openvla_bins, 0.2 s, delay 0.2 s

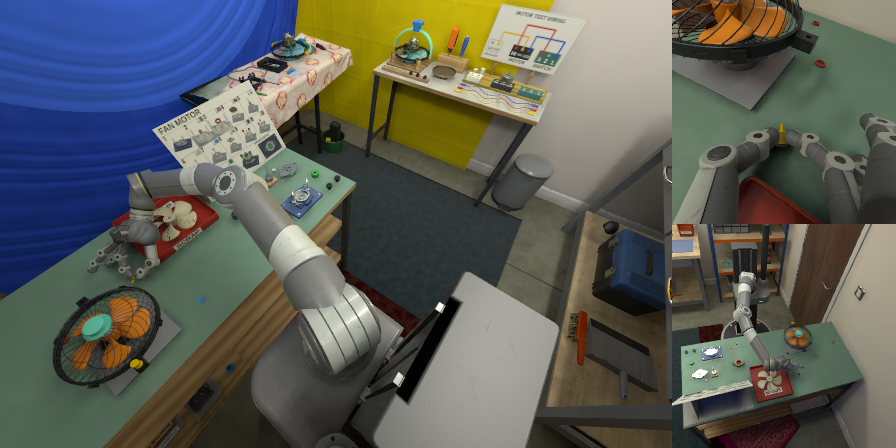R -638 154 816, -19 98 8, -98 -19 2, 6, tips 0 -18 175, 30 105 171, 0 11 177, -30 108 170. Base. Camera 778, 0 -59 -81

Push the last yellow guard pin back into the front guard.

129 119 116 147 120 117 0 128 126 128 128 133 126 128 130 128 128 132 125 128 128 128
